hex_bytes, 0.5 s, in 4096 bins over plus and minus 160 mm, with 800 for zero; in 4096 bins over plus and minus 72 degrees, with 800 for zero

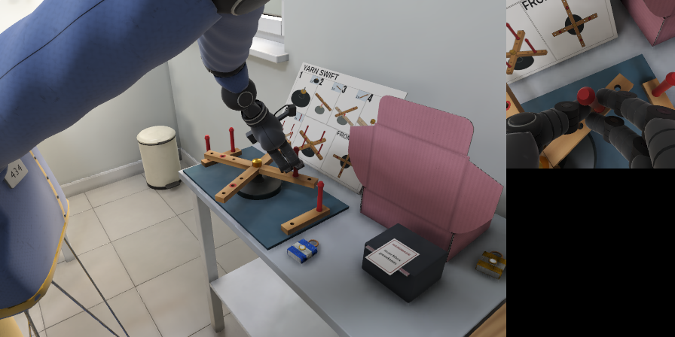R 79 490 875, 46 83 31, 20 25 -95, 0, tips 0 -11 176, 15 15 178, -15 4 176. Base. Camera 617, -2 50 86, 100 4 0

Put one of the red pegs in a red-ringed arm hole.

7B18587C07B082E87EFFF800800800800800800800800800800800800
